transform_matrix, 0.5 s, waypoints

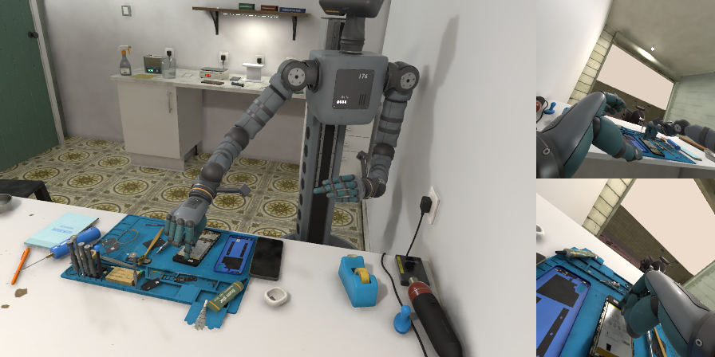R 502 -518 20, 39 -20 -90, 80 -40 44, 0, tips 21 44 80, 18 46 124, 6 44 75, -10 40 66, -22 39 60. L 371 -156 116, 4 -99 -14, -80 5 -60, 84, tips 15 2 125, 21 -96 125, 4 -96 125, -12 -97 122, -28 -97 106. Camera 1206 -467 558, -88 17 -43, 16 99 5
right matrix: 0.452 0.803 0.388 0.502 0.892 -0.404 -0.202 -0.518 -0.005 0.438 -0.899 0.020; gripper: 0.000; thumb: 0.021 0.044 0.080; index: 0.018 0.046 0.124; middle: 0.006 0.044 0.075; ring: -0.010 0.040 0.066; little: -0.022 0.039 0.060
left matrix: -0.601 -0.798 0.041 0.371 -0.133 0.049 -0.990 -0.156 0.788 -0.600 -0.136 0.116; gripper: 0.084; thumb: 0.015 0.002 0.125; index: 0.021 -0.096 0.125; middle: 0.004 -0.096 0.125; ring: -0.012 -0.097 0.122; little: -0.028 -0.097 0.106

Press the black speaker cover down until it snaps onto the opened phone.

right matrix: 0.452 0.804 0.387 0.501 0.892 -0.405 -0.202 -0.517 -0.005 0.436 -0.900 0.009; thumb: 0.021 0.045 0.080; index: 0.017 0.049 0.125; middle: 0.006 0.044 0.074; little: -0.022 0.038 0.059
left matrix: -0.601 -0.799 0.041 0.370 -0.133 0.049 -0.990 -0.155 0.788 -0.600 -0.136 0.116; gripper: 0.083; thumb: 0.015 0.003 0.125
